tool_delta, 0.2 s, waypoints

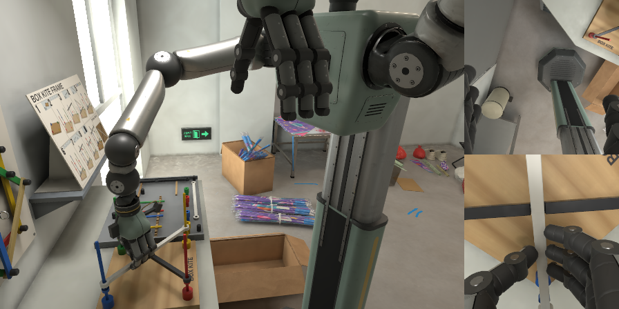R -244 563 633, 4 100 0, 82 -3 -58, 6, tips 0 -13 144, 23 12 146, 0 11 147, -23 11 145. L 45 67 376, 0 100 0, -47 0 88, 126, tips 0 76 145, 23 -74 147, 0 -74 147, -23 -74 147. Base. Camera 670, 1 38 93, 100 -2 0

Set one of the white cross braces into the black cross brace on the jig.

R500500508500500500494t500518492i500491497m500487494r500491496 L500500500 B500500500
